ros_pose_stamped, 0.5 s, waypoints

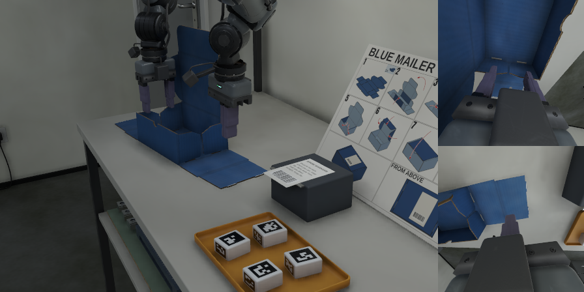R 368 -158 105, -1 7 -100, 11 -99 -7, 0. L 326 166 86, -1 0 -100, -99 -11 1, 60. Base. Camera -128 -1113 511, 41 83 -38, 89 -46 -4
right_pose: {position: {x: 0.3680, y: -0.1584, z: 0.1047}, orientation: {x: -0.998, y: -0.055, z: 0.003, w: 0.034}}
right_gripper: {position: 0.0000}
left_pose: {position: {x: 0.3263, y: 0.1660, z: 0.0856}, orientation: {x: 0.745, y: -0.667, z: -0.003, w: 0.005}}
left_gripper: {position: 0.0601}
base: {forward: 0.0000, left: 0.0000, turn_left: 0.000}

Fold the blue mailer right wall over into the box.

right_pose: {position: {x: 0.3759, y: -0.2266, z: 0.0469}, orientation: {x: -0.998, y: -0.056, z: 0.002, w: 0.033}}
left_pose: {position: {x: 0.3275, y: 0.1674, z: 0.0776}, orientation: {x: 0.746, y: -0.666, z: 0.001, w: 0.001}}
left_gripper: {position: 0.0602}
